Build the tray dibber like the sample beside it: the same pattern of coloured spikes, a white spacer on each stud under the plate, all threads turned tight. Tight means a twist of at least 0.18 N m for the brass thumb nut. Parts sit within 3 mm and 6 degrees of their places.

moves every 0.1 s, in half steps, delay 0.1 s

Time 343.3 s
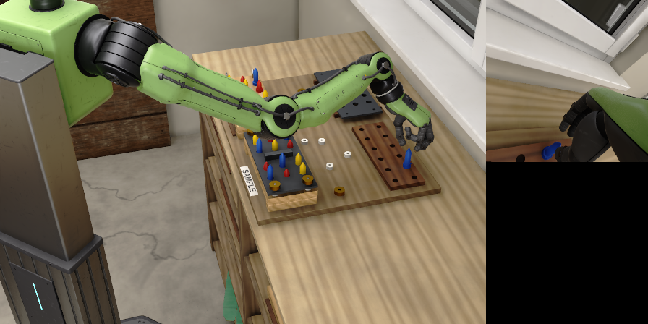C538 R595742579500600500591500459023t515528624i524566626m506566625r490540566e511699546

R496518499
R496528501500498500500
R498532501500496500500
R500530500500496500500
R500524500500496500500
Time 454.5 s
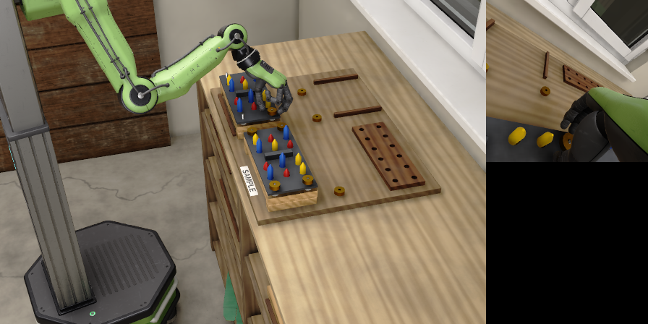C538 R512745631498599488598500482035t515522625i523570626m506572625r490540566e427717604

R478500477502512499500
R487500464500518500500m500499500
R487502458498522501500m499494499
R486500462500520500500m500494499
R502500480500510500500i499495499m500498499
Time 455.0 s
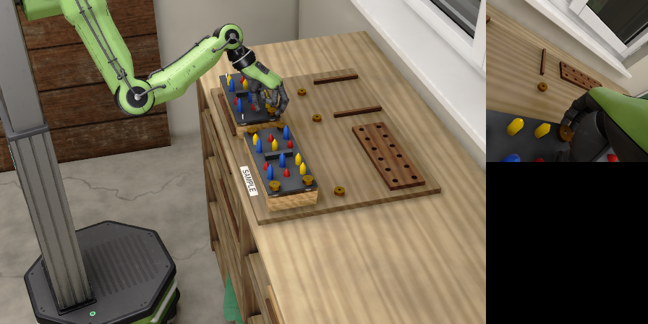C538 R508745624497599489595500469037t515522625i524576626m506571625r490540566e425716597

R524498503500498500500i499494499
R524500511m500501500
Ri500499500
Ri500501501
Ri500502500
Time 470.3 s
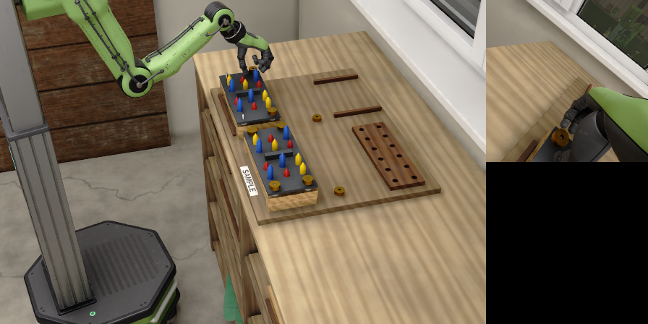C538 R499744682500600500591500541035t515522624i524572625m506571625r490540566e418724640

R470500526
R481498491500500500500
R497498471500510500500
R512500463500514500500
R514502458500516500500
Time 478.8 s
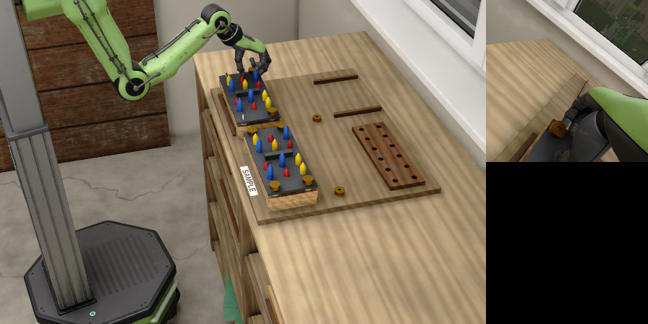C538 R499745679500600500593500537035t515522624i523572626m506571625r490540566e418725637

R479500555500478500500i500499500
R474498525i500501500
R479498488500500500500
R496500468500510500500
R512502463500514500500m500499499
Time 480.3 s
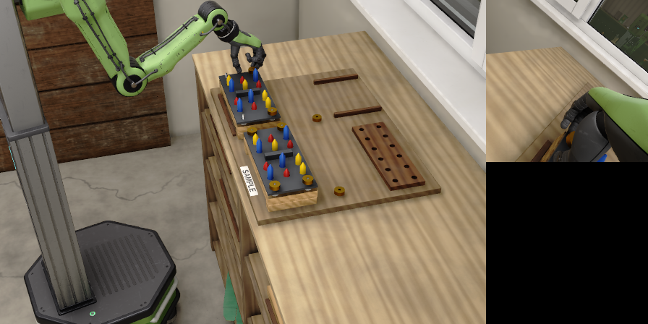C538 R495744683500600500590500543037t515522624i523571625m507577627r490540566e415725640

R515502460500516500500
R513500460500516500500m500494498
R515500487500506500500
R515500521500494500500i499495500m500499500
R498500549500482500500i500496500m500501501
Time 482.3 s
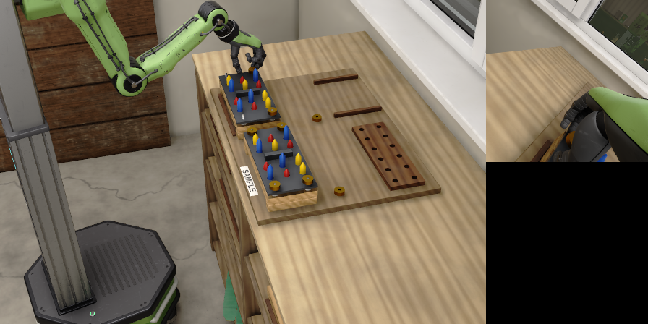C538 R495745683500600500590500543037t515522624i523572625m507577626r490540566e415725640

R515502460500516500500
R514500462500516500500i500499500m500494499
R515500487500506500500
R515500521500494500500i499494500m500499500
R498500549500484500500m500501500
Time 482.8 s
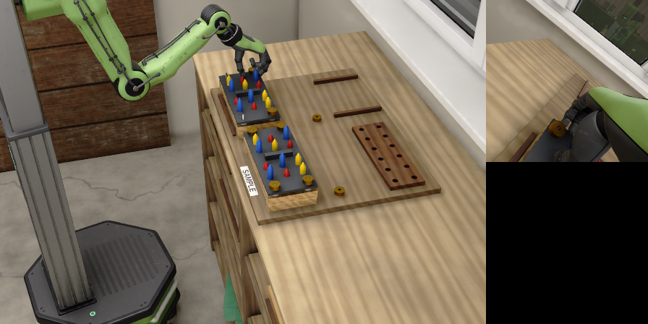C538 R499745681500600500592499539034t515522624i524571626m506571625r490540566e418725637

R479500555500478500500i500499500
R472500525i500501500
R478498490500500500500
R496500468501510502500
R512500463501514502500
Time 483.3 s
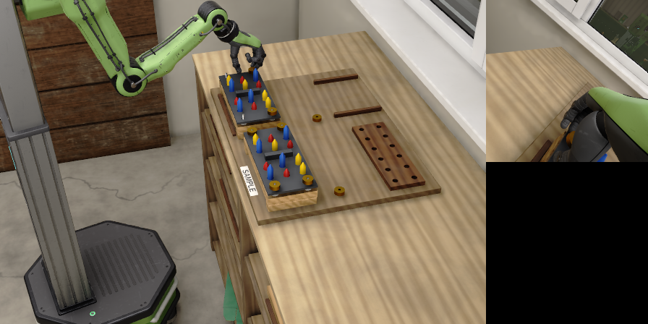C538 R496745682500600500591500542038t515522624i523571626m507577626r490540566e415725640

R517502459500516500500
R514502462500516500500m499493499
R515500487500506500500i499496499m500497499
R515500521500494500500i499495499m500499500
R498500549500482500500i500496499m500501500
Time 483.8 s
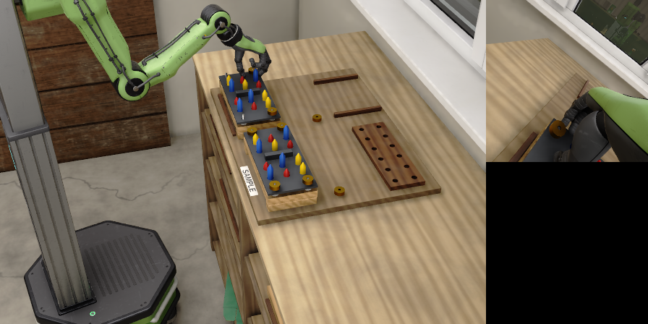C538 R499745681500600500592500539034t515522624i523572625m506571625r490540566e418725637

R479500555500478500500i500499500
R474500525500488500500
R480498489500500500500i500501500
R496500468500510500500
R512500463500514500500
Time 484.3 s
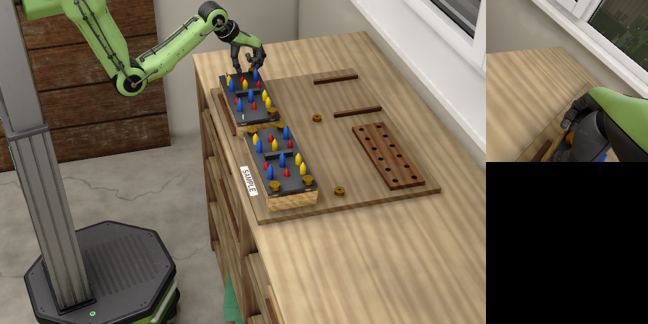C538 R496745682501600500591499542037t515522624i524572625m507577626r490540566e415725640

R515502460501518502500m499495499
R514500462501516502500m499494499
R515500489500506500500i499496500m500498500
R517500516500496500500i499494500
R513500521500494500500m500501500
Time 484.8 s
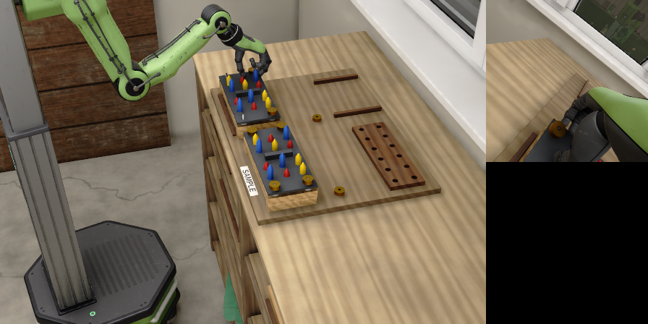C538 R499745679500600500593500536035t515522624i524572625m506571625r490540566e418725637

R505500511i500499500
Ri500501500
hold
hold
hold
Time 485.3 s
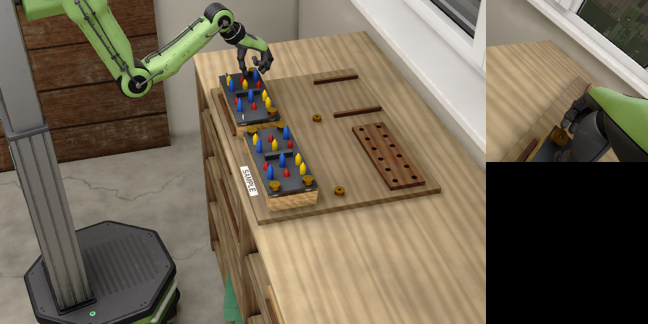C538 R500745680500600500593500537035t515522624i524572625m506572625r490540566e419724638

R498500507496492499500
R495500510493484496500
R493500512492482494500
R493500511490480495500
R494500508488476493500
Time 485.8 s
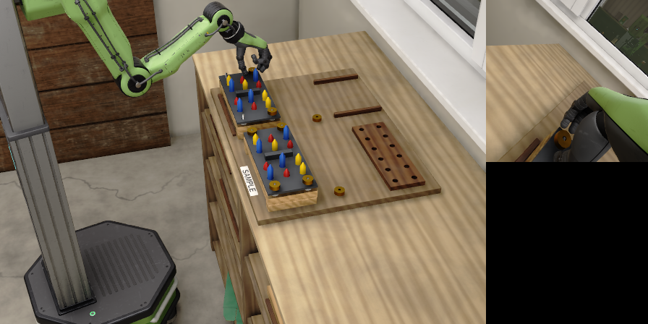C538 R499745682504600493586500551035t515522624i524572626m506572625r490540566e418724640

R497500505485474492500
R497500503484472490500
R497500503486472488500
R497500503485472486500
R496500501485472486500
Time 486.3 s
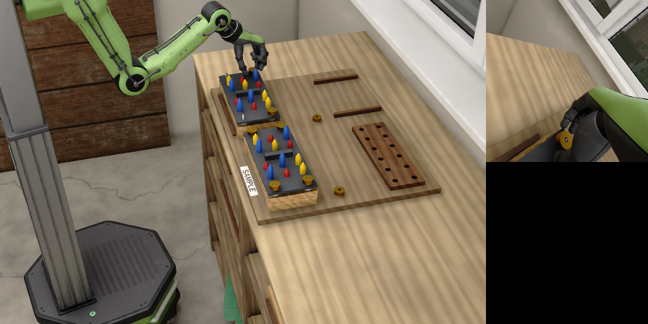C538 R499745683517597483571500570035t515522624i524572626m506572625r490540566e416725642

R496502501491484490500
hold
R500500500500500500500
hold
Rt500504500i500495500m500496500
Rt500505500m500495500
Rt500505500i500495500
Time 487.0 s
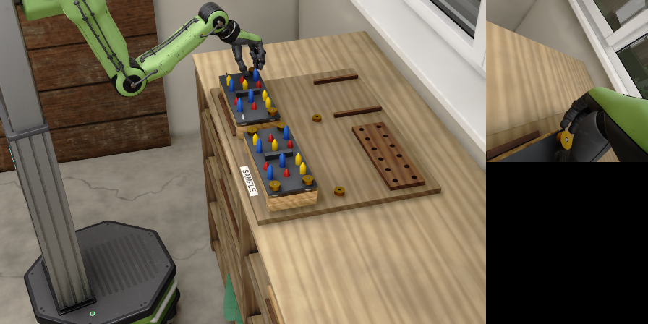C538 R499745683522596481566500575031t515524624i524569626m506570625r490540566e414725642

Rt500505500i500494500m500495500
Rt500504500i500495500m500495500
Rt500504500i500494500m500495500
R500500500t500499500i500493500m500495500
Rt500502499i500498499m500499499
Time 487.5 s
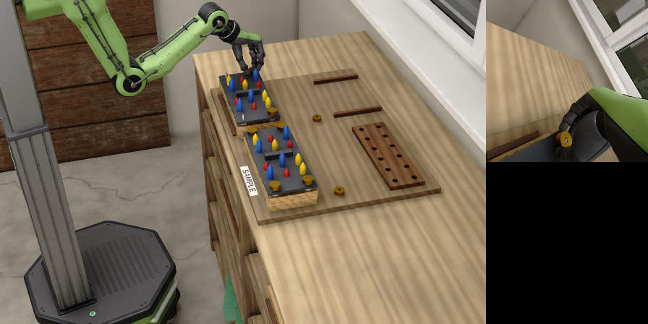C538 R499745683522596481566500575021t515527625i524563626m506563626r490540566e414725642

Rt501513496i499494497m500495497r500500499
Rt502525492i498490496m500491496r500500497
Rt503530489i497486495m500488495
R502500499506510506500r500500497
R504500499512522511500t503520493i498489496m499491496r500500497
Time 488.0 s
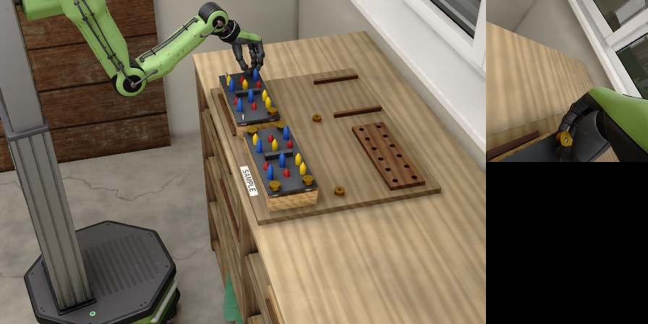C538 R499745683522596481567500574017t514530624i524562625m507562625r490540563e415725642

R504500499515526514500t504521493
R504498499515528514500t505520494i499490497r500500497
R503498497514528512500m500492497r500501497
R503498497516528510500
R501500498516528510500r500501498
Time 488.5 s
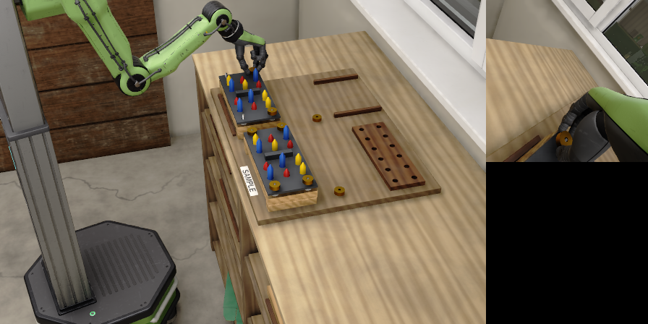C538 R499745682505600492585500553017t515530624i524562626m506562624r490541558e417725641

R502500499516528510500r500501498
R502500499517528507500t503521493i498488496
R501500498517528507500t504524491i498487495m500490496r500501499
R501500498516528505500t504527490i497486495m500489496r500501499
R501500498518528505500t504525491i497487495m500490496
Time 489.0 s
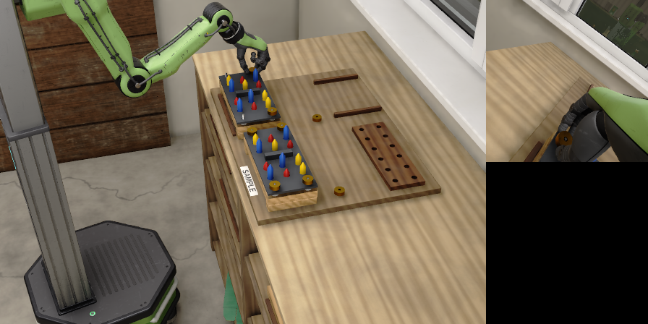C538 R499745682498600507596500530017t514530624i525562625m506561624r490542556e418725638

R499500498520528504500t504521492i497489496m499492497
R499500498518526503500t504520494i498490497m499493498r500501500
R500500500511516503500t504521493i498489496
Rt503520493
hold
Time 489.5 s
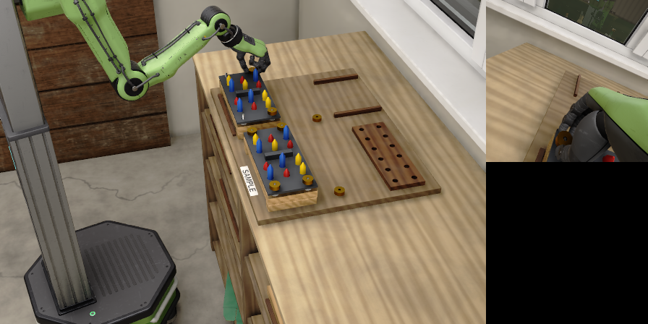C538 R499745682497598520599500512017t515530624i523562626m506561624r490544556e416725636

hold
Rt501510497i499494498m500497499
Rt500501500i500501500m500500501
Rt500499500i500502500m500502500
Rt500498500i500503500m500503500
Rt500497500i500504500m500504500
Rt500493500i500508500m500508500r500499502
Rr500499505
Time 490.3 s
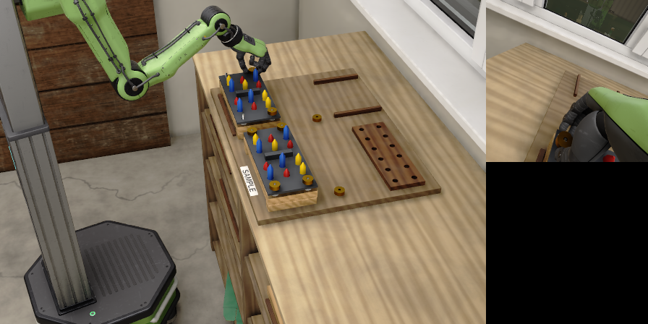C538 R499745682497598520599500512027t515525624i524568626m506566625r490543556e416725636

Rt500497500m500505501r500499505
Rr500499505
Rr500499505
R500500500496494499500m501500500r500499504
R501500502489482497500r500499503
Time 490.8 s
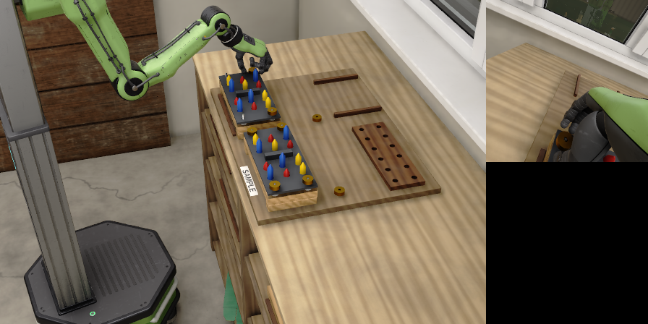C538 R499745682497598519599500514035t515522624i524572626m506572625r490541564e416725637

R499498504482474495500r500499502
R499498504482472495500
R499500504482472495500
R497500505484472495500
R497500505483472493500
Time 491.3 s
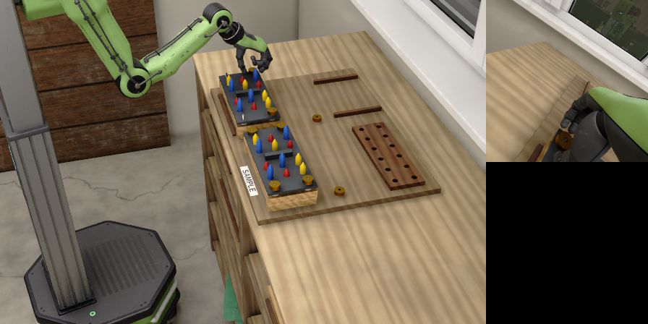C538 R499745682499600502592500538035t515522624i524572626m507571625r490540566e418725639

R499500502483472493500
R499500502485472492500
R497500503484472490500
R496500501486472490500
R496500501486472488500
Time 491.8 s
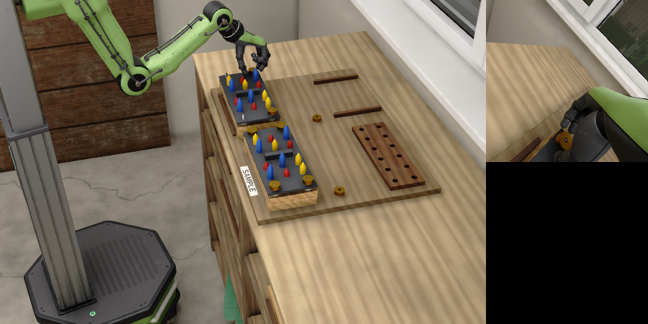C538 R499745683508599489581500559035t515522624i524572626m507571625r490540566e417725641

R497500503486472488500
R495502504486474488500
R496502501490480488500
hold
hold
